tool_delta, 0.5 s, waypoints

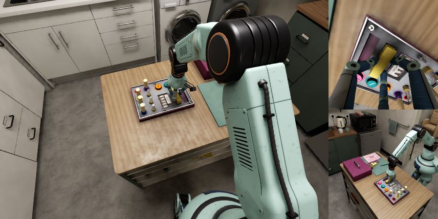R 60 647 488, 0 100 0, -95 0 -31, 32, tips 0 -22 148, 21 14 148, -21 14 148. Base. Head 7 59. Camera 700, 0 85 52, 100 0 0

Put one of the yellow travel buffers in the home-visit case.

R500500509500500500486t500511495i496492498m504492498 B500500500
